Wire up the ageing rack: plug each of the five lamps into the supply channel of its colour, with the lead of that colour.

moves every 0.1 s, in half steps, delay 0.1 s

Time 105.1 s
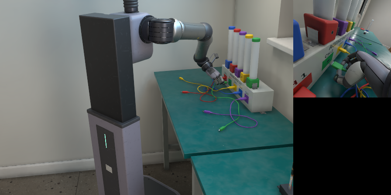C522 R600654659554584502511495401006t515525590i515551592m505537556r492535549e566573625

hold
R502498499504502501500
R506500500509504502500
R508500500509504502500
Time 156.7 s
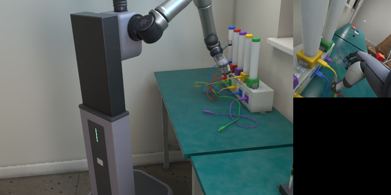C522 R595626618530595500499500400036t513506594i513573595m505536562r492534555e555521616

R454498500501500535500
R469498500500500523500
R485498498
R494498485
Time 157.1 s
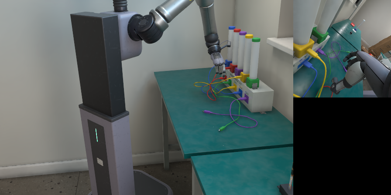C522 R589626618515599500500500400037t513505594i513573595m505536562r492534555e557521611

R497498468
R498498447
R498496432500500500500
R497480435
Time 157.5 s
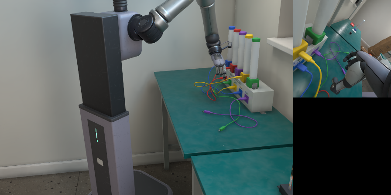C522 R589626610514599500499500400037t513505594i513573595m505536562r492534555e557519606

R496462445
R497452466
R496452485
R497468497
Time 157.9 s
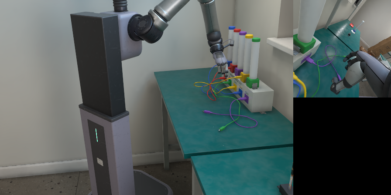C522 R589620603514599501500501400037t513505594i513573595m505536562r492534555e553513599

R498482501
hold
hold
hold
R499506496499488498500t500503498i500496496e496496509
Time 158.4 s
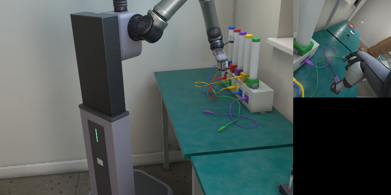C522 R589618603514599500500500400037t513505594i513573595m505536562r492534555e552512598

R500512492501472496500t501512496i501488496
R500522485500452494500t501512497i501488497
R502528483502438491500t501511498i501490499
R501532479504428491500t501510499i501492500
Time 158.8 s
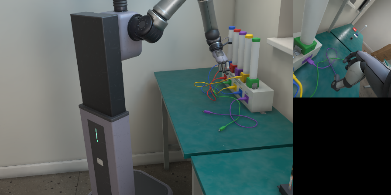C522 R589620601516599502513500401023t514514591i513563592m505536562r492534555e551511600

R499534480504424491500e505504497
R499534480506422492500i501495500e518514460
R497534480506422492500t500498500i500498499e527524422
R497534480508420492500i501495499m500500499r500500499
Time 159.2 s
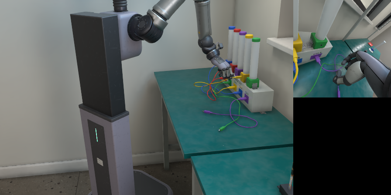C522 R590626597518597513558500419009t514524590i515555591m505536562r492534555e553513596

R495532483510420491500t500501500i500499500m500500501r499500500
R493532483511420493500t500503500m500500501r500500501
R491530484511420493500t500501500i500500501r500500501e505536403
R490530484511420495500t500502499i500497499m500500499r500500499e504534431
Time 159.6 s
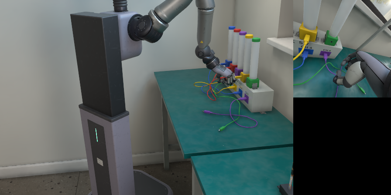C522 R589631594514596524586500448008t514523591i515553591m506536562r491534555e556517581

R487530483512420497500t500502500i500500501m499500500r500500499e506532455
R485528483512420499500t500502499i500499499m500500499e511534472
R483528482512420499500t500501500i500502500m500500501r500500501e519538485
R480526480513420501500i500501500e518540483
